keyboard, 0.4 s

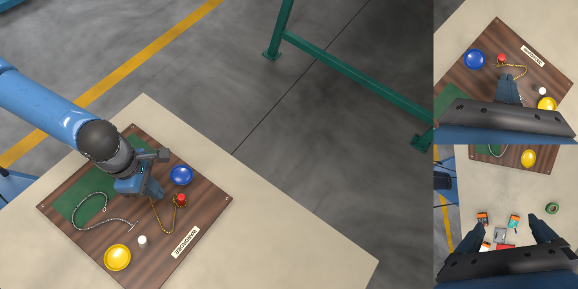R -318 613 95, 4 100 2, 95 -3 -31, 94. L -67 782 336, 44 90 -7, -14 -1 -99, 1. Base. Camera 859, 8 85 52, 100 -10 0

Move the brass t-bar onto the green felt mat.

L> d19 r72 w40 q4 l1 x1
